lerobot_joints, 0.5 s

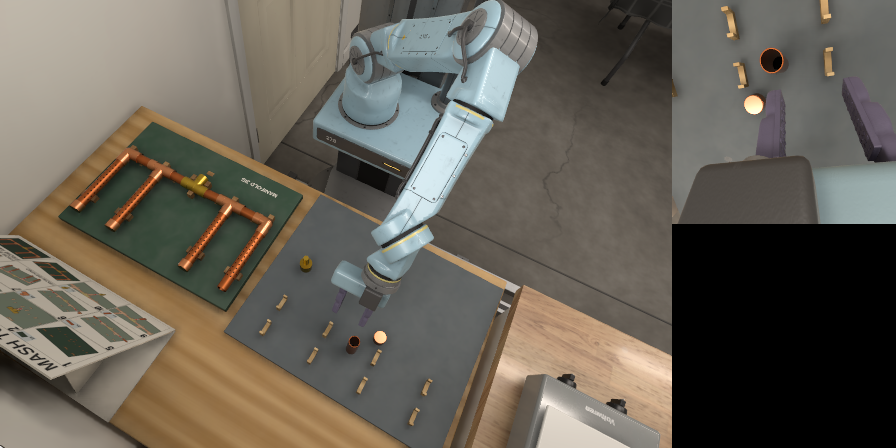R joints -56 45 -42 101 41 19 -16, 628 239 104, 55 -1 -84, 0 -100 2, 44. Torso joints 536. Base. Camera 873 254 883, -45 -17 -88, -46 89 7
{"j1.pos": -55.5, "j2.pos": 45.3, "j3.pos": -42.3, "j4.pos": 100.9, "j5.pos": 40.6, "j6.pos": 19.1, "j7.pos": -15.8, "grip.pos": 61, "t1.pos": 536.2, "forward.pos": 0.0, "left.pos": 0.0, "turn_left.pos": 0.0}

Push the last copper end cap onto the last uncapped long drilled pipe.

{"j1.pos": -61.8, "j2.pos": 52.8, "j3.pos": -40.3, "j4.pos": 99.8, "j5.pos": 48.7, "j6.pos": 6.5, "j7.pos": -7.6, "grip.pos": 61, "t1.pos": 536.2, "forward.pos": 0.0, "left.pos": 0.0, "turn_left.pos": 0.0}
